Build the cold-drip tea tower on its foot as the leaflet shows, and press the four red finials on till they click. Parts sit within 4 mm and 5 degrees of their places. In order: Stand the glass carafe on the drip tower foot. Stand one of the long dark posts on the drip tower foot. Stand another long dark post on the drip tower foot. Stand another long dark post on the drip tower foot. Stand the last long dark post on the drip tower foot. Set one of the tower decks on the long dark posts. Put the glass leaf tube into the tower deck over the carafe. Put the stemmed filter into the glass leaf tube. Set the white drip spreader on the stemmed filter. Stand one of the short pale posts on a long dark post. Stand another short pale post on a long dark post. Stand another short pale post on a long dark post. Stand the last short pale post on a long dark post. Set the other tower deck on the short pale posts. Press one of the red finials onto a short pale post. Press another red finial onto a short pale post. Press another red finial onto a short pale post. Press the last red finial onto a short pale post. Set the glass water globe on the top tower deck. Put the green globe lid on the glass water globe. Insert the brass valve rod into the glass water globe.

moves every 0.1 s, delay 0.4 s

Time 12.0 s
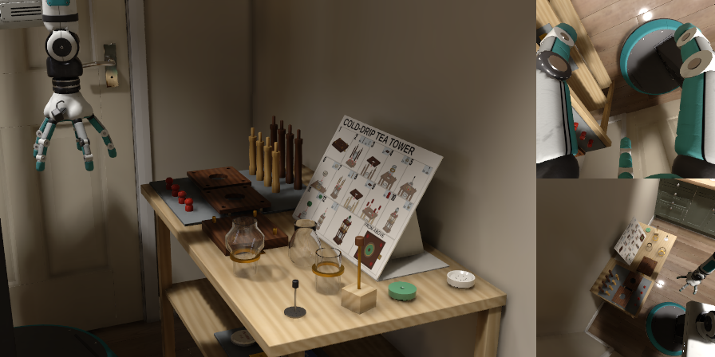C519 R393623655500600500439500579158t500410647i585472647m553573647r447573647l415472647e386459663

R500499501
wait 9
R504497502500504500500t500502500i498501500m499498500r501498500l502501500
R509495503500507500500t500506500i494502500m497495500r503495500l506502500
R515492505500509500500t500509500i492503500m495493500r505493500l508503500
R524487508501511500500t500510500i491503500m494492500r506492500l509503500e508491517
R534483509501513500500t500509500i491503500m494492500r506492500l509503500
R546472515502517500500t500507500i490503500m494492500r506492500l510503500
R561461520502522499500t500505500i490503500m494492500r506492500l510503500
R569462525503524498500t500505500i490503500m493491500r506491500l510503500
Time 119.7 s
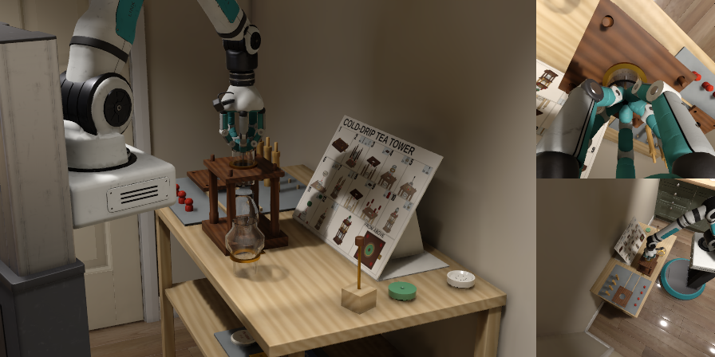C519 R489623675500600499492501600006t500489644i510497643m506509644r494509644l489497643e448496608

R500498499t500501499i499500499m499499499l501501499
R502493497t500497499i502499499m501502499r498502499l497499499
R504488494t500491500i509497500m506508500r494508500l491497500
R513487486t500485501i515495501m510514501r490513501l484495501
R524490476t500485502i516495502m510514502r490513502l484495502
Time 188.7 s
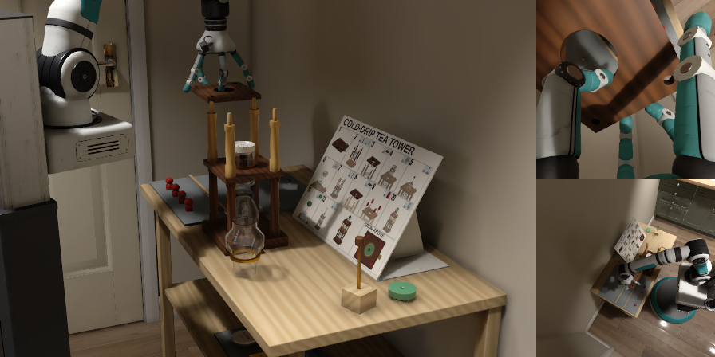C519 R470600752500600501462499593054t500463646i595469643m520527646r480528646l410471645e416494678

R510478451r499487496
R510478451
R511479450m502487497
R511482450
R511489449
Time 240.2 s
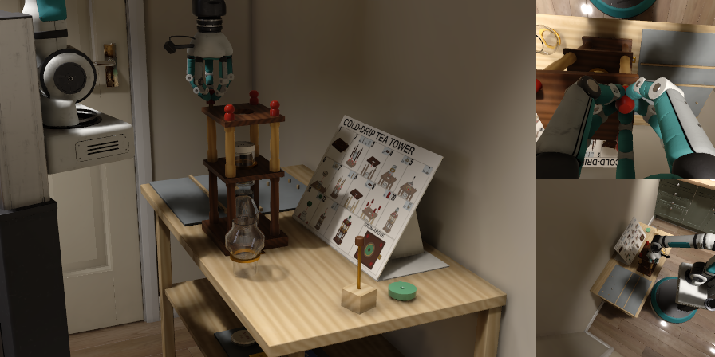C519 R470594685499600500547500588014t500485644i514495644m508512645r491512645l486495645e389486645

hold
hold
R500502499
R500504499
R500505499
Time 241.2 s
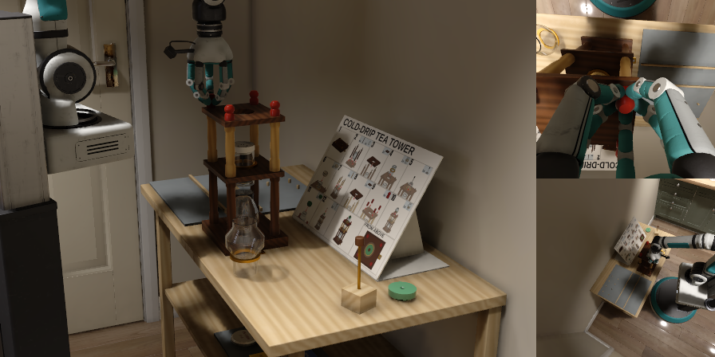C519 R470596685500600500547500588014t500485644i514495644m508512645r491512645l486495645e390486645

R499499499
hold
hold
hold
Rt500516491i481507487m489482487r510481487l522506485
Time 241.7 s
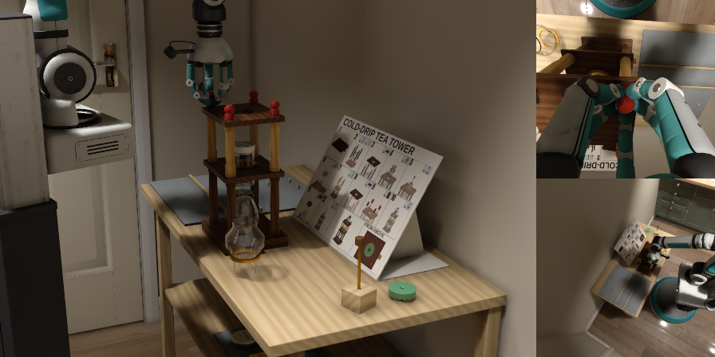C519 R470596685500600500547500588014t500485644i514495644m508512645r491512645l486495645e390486645

Rt500501500i499500500m500499500r500499500l501500500
Rt500499500i501500500m501500500r499500500l499500500
Rm500500499
Rt500500499m500500499r500500499l500500499
Rt500500499i500500499m500500499l500500499
Ri499500499m500499499l501500499
R500495499t500497499i502499499m502502499r498502499l498499499
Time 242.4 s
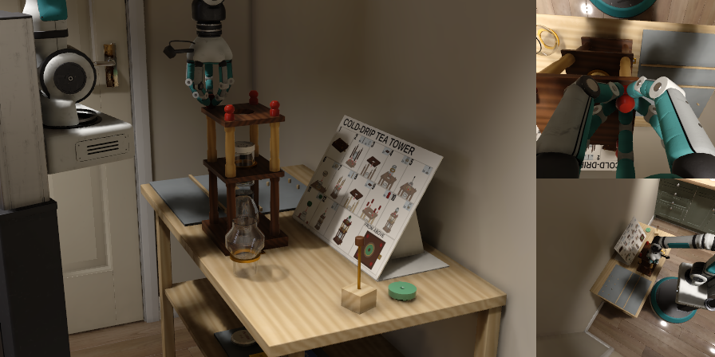C519 R470596685500600500547500588018t500482645i516494645m510514646r490514645l484495646e389486645

R501487499t500491500i508497500m506508500r494508500l491497500
R502476496500501500500t500485501i515496501m509513501r491513501l485495501
R502467493500502500500t500486502i516495502m509513502r491513502l485495502
R506466482500504500500t500488502i513496502m508511502r492511502l488496502
R511469469500505500500t500490501i511496501m507509501r493509501l490497501
R514481459500506500500t500489500i510497500m507509500r494509500l490497500
R516494454500507500500t500489500i511497500m507509500r493509500l489496500
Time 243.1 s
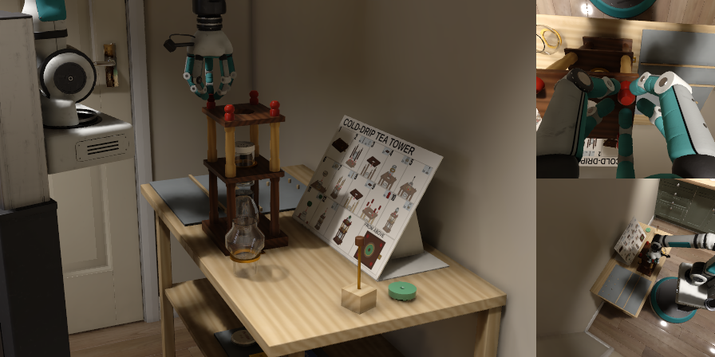C519 R470591684499600500548500588036t500473645i523492645m515520645r485521645l476492645e387486644

R518504452499508500500t500489500i511497500m506509500r493509500l489496500
R518510452499509500500t500494500
R517512453499509500500t500497500
R517514453499510500500
R516517454499511499500m501501500
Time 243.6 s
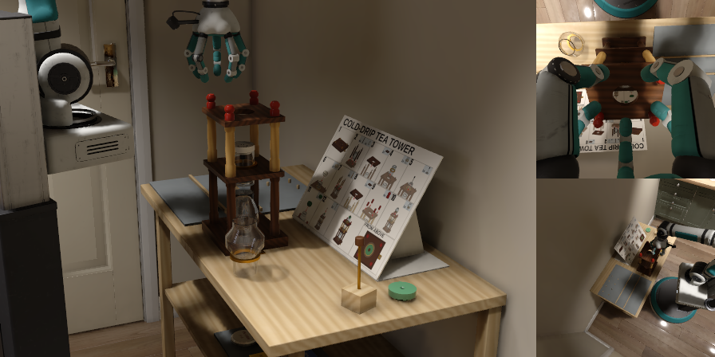C519 R476578667500600501556499583074t500454646i542486646m526536647r474536647l458487647e381487644

R516522455499511499500
R514529460499511500500
R512536466499511500500
R509542475499510500500
R506547483499510499500
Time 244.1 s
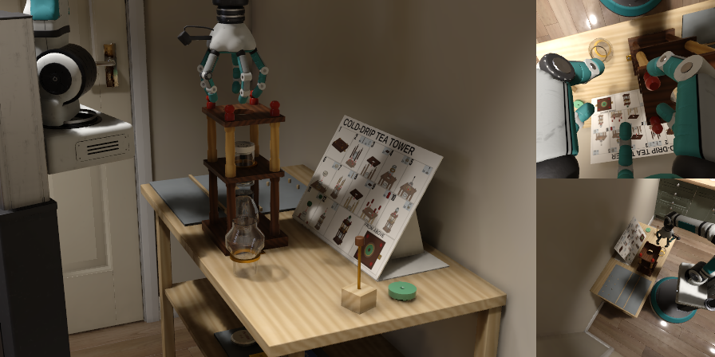C519 R485585642500600501570499571088t500448646i549484646m530542647r469542647l451484647e391486648

R503551490499510499500
R501552496499509500500
R500552499499508500500
R500551500499508499500
R499547500500507499500
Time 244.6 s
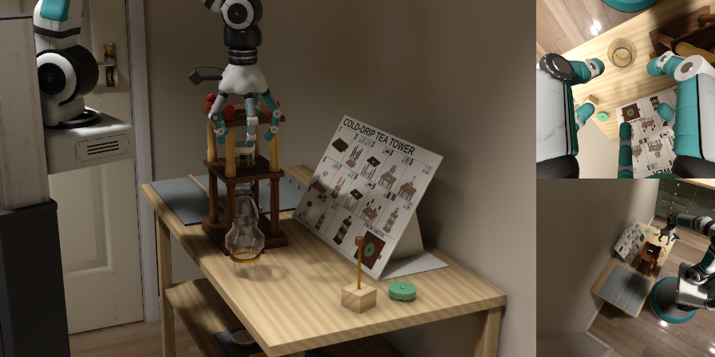C519 R491605625500600501583500556088t500448646i549484646m530542647r469542647l451484647e408487644

R498542501500505499500
R499532500500504499500
R499522500
R499512500500501500500
hold
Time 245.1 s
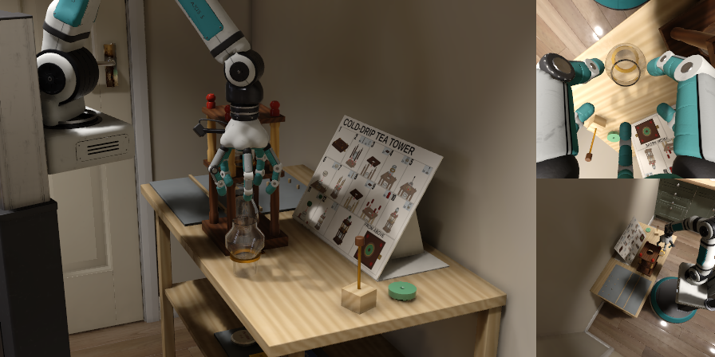C519 R492633624500600500591500542088t500448646i549484646m530542647r469542647l451484647e428492639

hold
hold
hold
hold
R499500501
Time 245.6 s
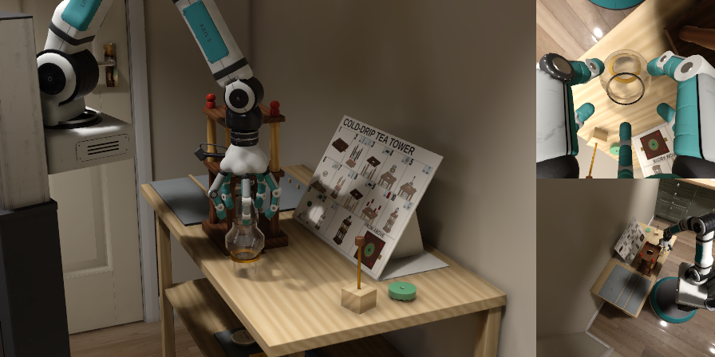C519 R492644624500600500592500538088t500448646i549484646m530542647r469542647l451484647e436497637

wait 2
R499504499t500501500m500499500r501500500l501500500
R499508499499500500500t500504500i496501500m498497500r503497500l504502500
R499511499t500507500i493502500m495494500r505494500l507503500
R500512500t500510500i490503500m494492500r506491500l510503500
R499511500t500511500i489503500m493491500r506491500l511503500
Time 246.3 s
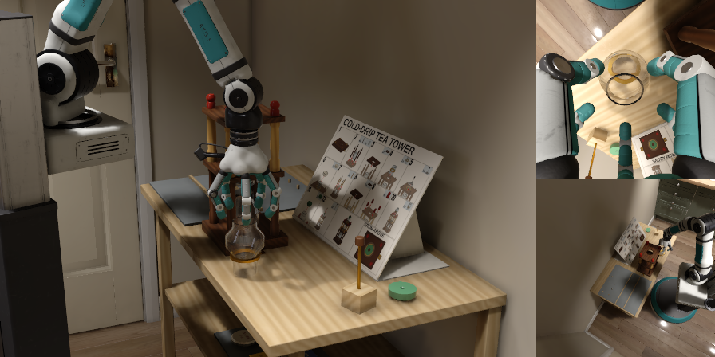C519 R491644624500600500592500538088t500448646i549484646m530542647r469542647l451484647e436497637

R500508500t500511500i489503500m493490500r507491500l511503500
R499504500t500511500i489504500m493490500r507491500l511504500
Rt500508497i489504496m493490496r507490496l512504496
Rt500499500i500501500m499499500r500499500l501501500
Rt500507498i492503497m494492497r505492497l509503497
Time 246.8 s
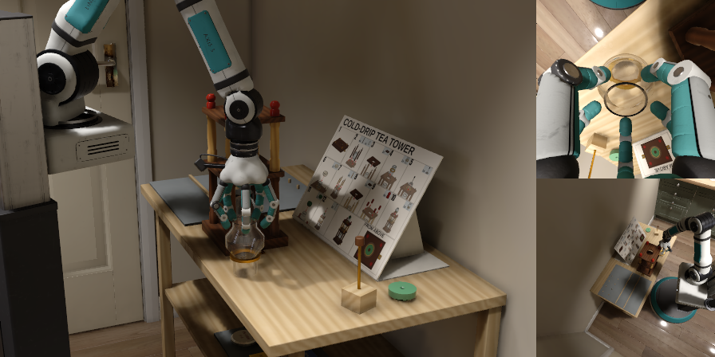C519 R491650624500600500592500538064t500461647i538487646m524533647r476533647l462488647e441499636

Rt500518493i477507490m485480489r514481490l523508489
Rt500529485i464512478m477468476r523469477l537512476
Rt500530483i462512475m476466473r524467474l539513473
Rt500527486i466511479m478469477r522470478l536511477
R499497500t500524488i469511482m479472480r520472481l533510480
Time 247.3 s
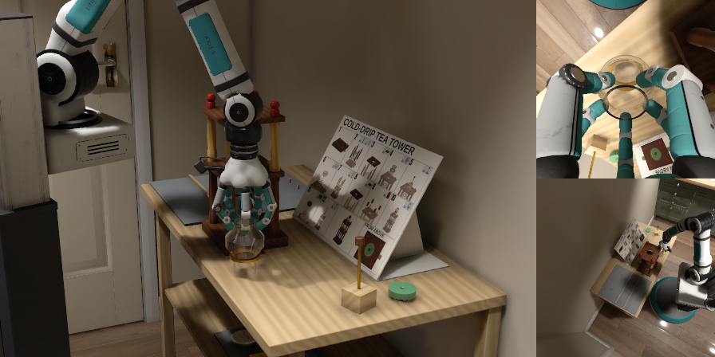C519 R491651624500600500592500538049t500468646i531490646m519526646r481526646l470490646e442500636

R499491500t500522489i471511483m480473481r519473482l532509482
R499483500i472510484m481474482r518474483l531509482
R499472500500499500500t500521490i472510485m481475483r518475484l530509483
R500461500500498500500i473510485
R500453500500497500500l529509484
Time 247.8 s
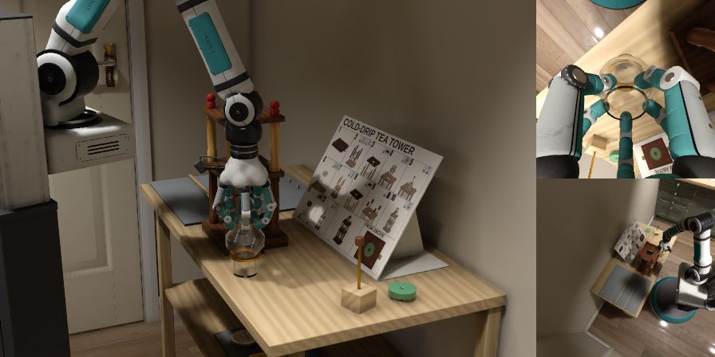C519 R491650624500600500592500538047t500469646i529490645m519526646r482526646l470491646e441500636

R499449500500496500500
R499447500500496500500t500520490
R500447500500495500500
R500448499500494500500i474510486m482475484r517476485
R500448499500494500500
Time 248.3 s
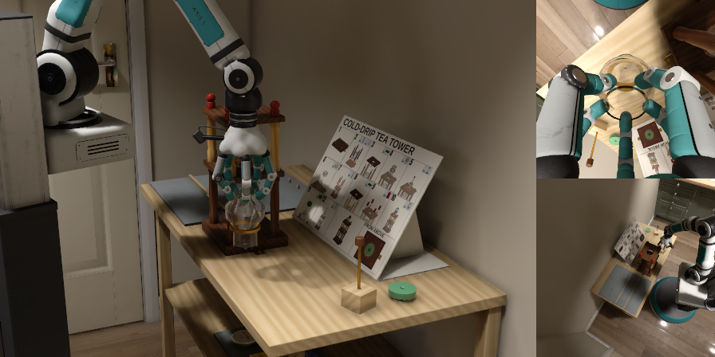C519 R491631624500600499591500542047t500469646i529490645m518526646r482526646l470490646e428493639

R500448500501494501500
R500448501501493501500
R500448502500493500500
R501448505500493500500
R503450511500492500500
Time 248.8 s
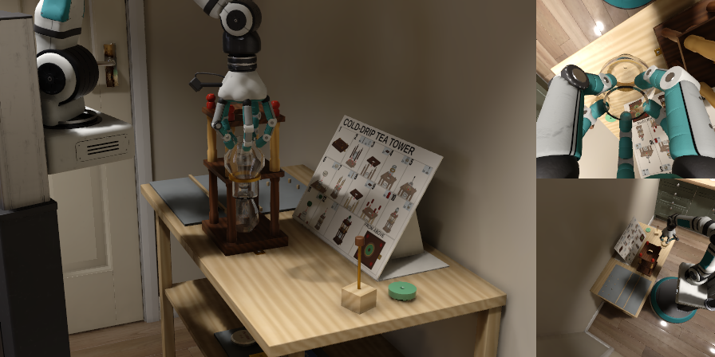C519 R491602624501600499586500551047t500469646i529490645m519526646r481526646l470490646e408487644

R505453519500492500500
R507461529500493501500
R509469538500493501500
R510479544501493500500
R509486548501493500500
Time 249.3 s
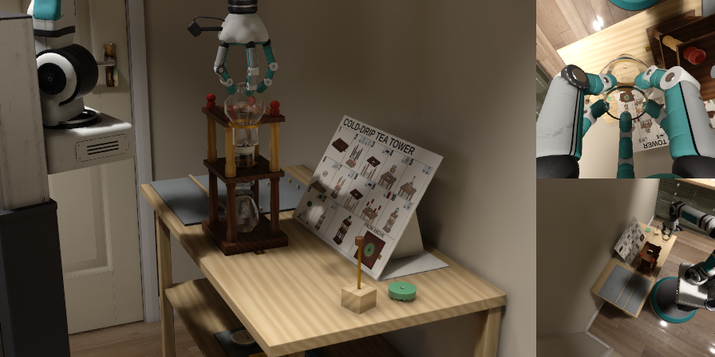C519 R492575628501600500578499563047t500469646i529490645m519526646r481526646l470490646e396486647

R506489550501494500500
R501490550501494500500
R490492547501495500500
R482496543501495500500r518475484
R481509532501496500500t500520491i475512486m480476483r518475484l528511484
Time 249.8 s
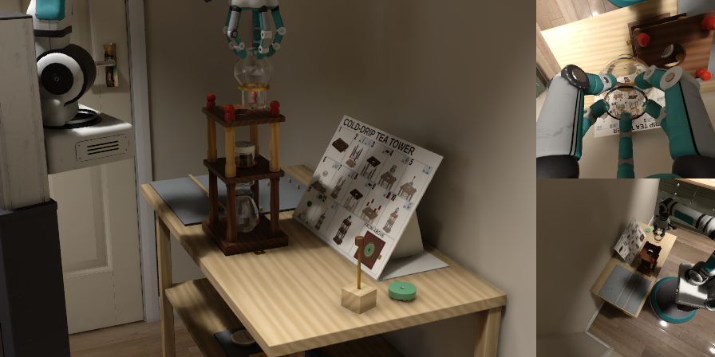C519 R497562651500600499569500572047t500469646i529490645m519526646r481526646l470491646e395485647

R486522520501497500500
R492524510501498500500
R497518503t500519491i476512487m479478484l527512485
R499509500t500518491i477512487r518476484l526512485
R500503499t500518492i478512488m480479485r517476485l526512486
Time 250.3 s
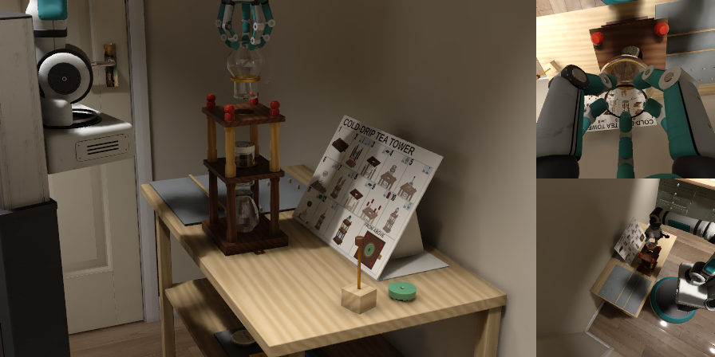C519 R490562673500600500562500578047t500470645i528489645m520525646r481526646l471489646e393485647

Rt500517492l525512486
Rr517477485
Ri479511489m481479486r517477486
Rl525513487
R500498498
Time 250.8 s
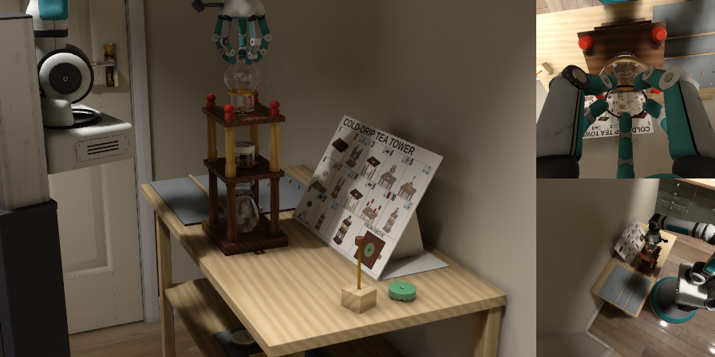C519 R489570675500600500561500579047t500470645i528490645m519525646r480527646l471489646e393485647

hold
Rt500516493i480511489m481480486l525513486
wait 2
R500500499t500515493i481511490r517478486l524513487
R499501499
R499502498
R499503499
R499504499t500514494i482510491m481480487l524514487
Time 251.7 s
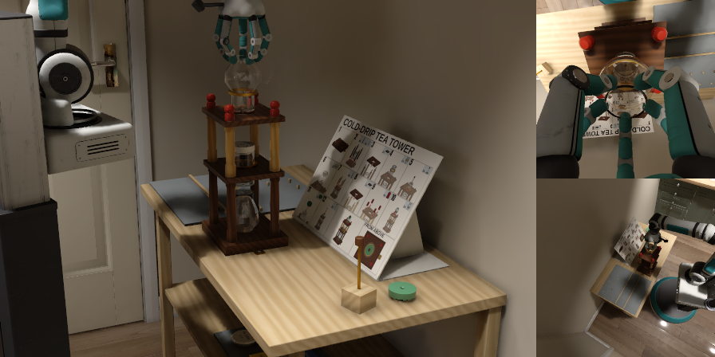C519 R489569675500600500561500579048t500470645i528490645m519526646r480527646l470489646e393485647

R500504499
R500504499
R500505499
R500505499t500513494i483510491m481481487l523513487
R500504499r517478487l522514488
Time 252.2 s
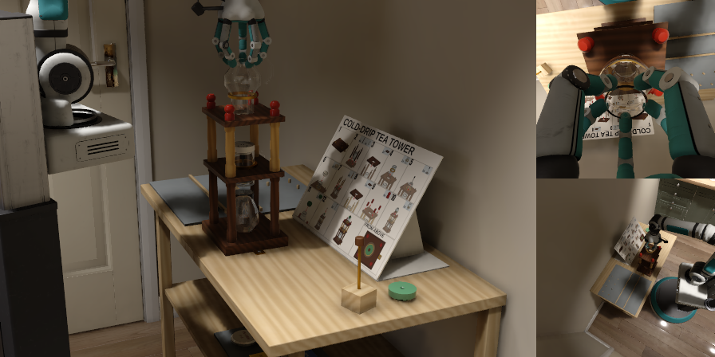C519 R489572675500600500561500579048t500470645i528490645m519526646r480527646l470490646e393485647

R499504499t500513495l523514487
R499504499
R500504499
R500505500t500512495i484510492l522514488
R500505499t500511495i485510493m482482488r516479488l521513489
